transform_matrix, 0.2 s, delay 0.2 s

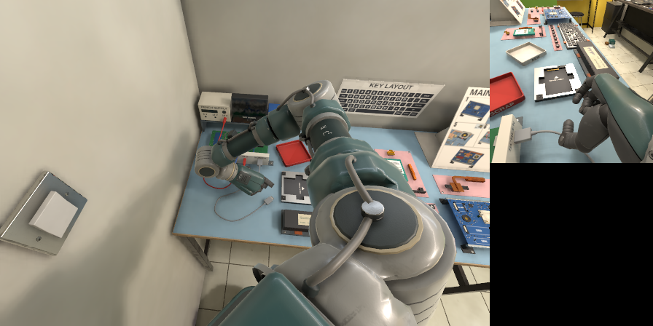R 358 -359 62, 8 -57 -82, -98 -19 5, 18, tips 17 24 106, 17 70 108, 6 44 74, -10 40 66, -22 39 59. Base. Head -42 55. Camera 106 -53 719, 42 -38 -82, -67 -74 0
matrix: 0.185 -0.980 0.075 0.358 -0.798 -0.195 -0.570 -0.359 0.573 0.045 -0.818 0.062; gripper: 0.018; thumb: 0.017 0.024 0.106; index: 0.017 0.070 0.108; middle: 0.006 0.044 0.074; ring: -0.010 0.040 0.066; little: -0.022 0.039 0.059
base: 0.000 0.000 0.000
head: -0.738 0.960

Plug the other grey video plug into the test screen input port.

matrix: -0.023 -0.997 -0.072 0.335 -0.825 0.060 -0.562 -0.336 0.565 0.046 -0.824 0.061
